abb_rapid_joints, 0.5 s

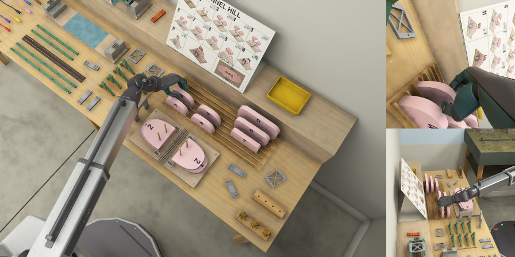R joints -23 82 252 -50 -53 26, 858 195 68, 16 -56 -81, 99 13 10, 27, tips 16 27 122, 21 69 123, 4 68 123, -12 68 119, -27 70 108. Torso joints 693. Base. Camera 381 -296 1386, 27 23 -93, 66 -76 0
MoveAbsJ [-22.6,81.7,251.7,-50.4,-52.9,25.6], vmax, fine, tool0;
g_MoveTo 26.8;
Set_thumb [15.5,26.7,121.6];
Set_index [21.0,69.0,122.7];
Set_middle [3.6,68.1,122.9];
Set_ring [-12.2,68.2,119.1];
Set_little [-27.3,70.2,107.7];
Set_torso [693.3];
Set_base [0.0,0.0,0.0];

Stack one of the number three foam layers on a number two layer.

MoveAbsJ [-22.6,81.0,252.3,-50.7,-52.4,26.2], vmax, fine, tool0;
g_MoveTo 15.6;
Set_thumb [15.3,30.2,122.0];
Set_index [21.0,64.3,122.7];
Set_middle [4.1,61.2,123.0];
Set_ring [-12.2,60.4,119.1];
Set_little [-27.3,60.5,107.8];
Set_base [0.0,-0.1,0.0];
